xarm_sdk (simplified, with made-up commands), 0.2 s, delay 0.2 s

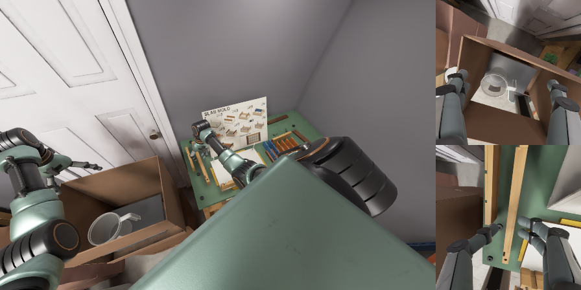R 534 -253 950, 2 14 -99, -12 -98 -14, 31, tips 0 -25 145, 12 24 146, -12 24 147. L 657 237 1131, 0 0 -100, 0 -100 0, 126, tips 0 75 145, 12 -74 147, -12 -74 147. Base. Camera 113 -47 1686, 46 -38 -80, -63 -77 0
right.set_servo_cartesian([534.2, -253.0, 949.7, -171.7, -0.2, -7.1])
right.set_gripper_position(212)
right.move_thumb(0.0, -24.9, 145.3)
right.move_index(11.5, 23.7, 146.2)
right.move_middle(-11.5, 23.6, 147.0)
left.set_servo_cartesian([657.2, 237.1, 1131.2, -179.9, 0.1, -0.1])
left.set_gripper_position(850)
left.move_thumb(0.0, 75.1, 145.4)
left.move_index(11.5, -74.1, 146.5)
left.move_middle(-11.5, -74.1, 146.5)
base.move(0.0, 0.0, 0.0)

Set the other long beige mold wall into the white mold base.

right.set_servo_cartesian([544.3, -257.5, 938.7, -170.9, 0.2, -16.4])
right.move_thumb(0.0, -24.3, 145.5)
right.move_index(11.5, 23.4, 146.1)
right.move_middle(-11.5, 23.3, 146.5)
left.set_servo_cartesian([657.1, 237.1, 1131.2, -179.9, 0.1, -0.1])
